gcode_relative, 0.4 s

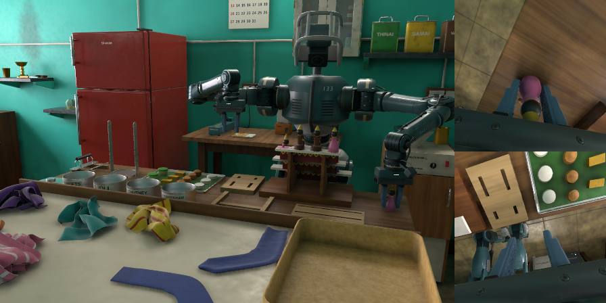R 344 -293 211, 0 0 -100, -1 -100 0, 42. L 484 322 22, 0 0 -100, 28 -96 0, 34. Base. Camera 1822 228 475, -92 -33 -22, -34 94 1

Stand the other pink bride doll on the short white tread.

T2 G91 G1 X-3.8 Y-8.3 Z34.6 A0.0 B0.0 C-0.3 S0.0
